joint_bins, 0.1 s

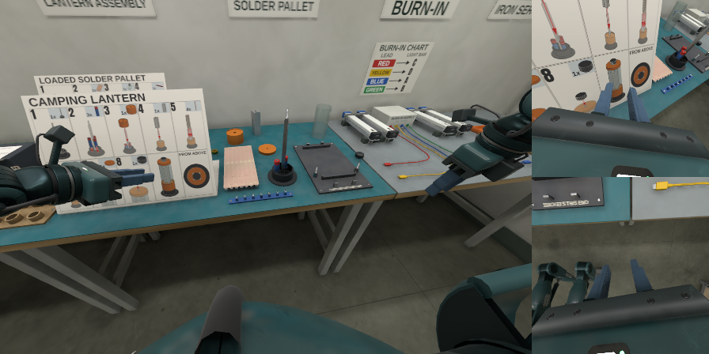R joints 136 101 -113 117 -87 103 9, 331 -458 891, 17 4 -98, 17 -99 -1, 36. L joints 117 78 -121 125 -105 24 19, 493 219 895, 68 -53 -50, -62 -79 0, 27. Torso joints 232. Base. Camera 113 -15 1169, 75 -14 -64, -18 -98 0

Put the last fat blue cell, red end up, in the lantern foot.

128 128 128 128 128 128 128 83 128 143 132 124 148 134 102 62 128 128 128 128
